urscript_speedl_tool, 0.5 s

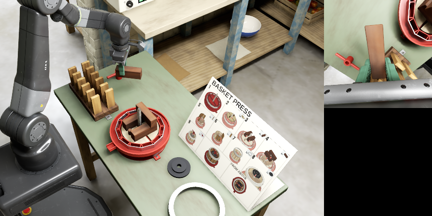R -152 1016 1116, 0 100 1, -15 1 -99, 29. Base. Camera 1210, 1 75 66, 100 -1 0

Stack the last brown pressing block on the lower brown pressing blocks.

speedl(in_tool([0.053, 0.248, -0.093, 0.00, 0.00, 0.87]), a=5)
rq_move(255)
set_base([0.000, 0.000, 0.000])
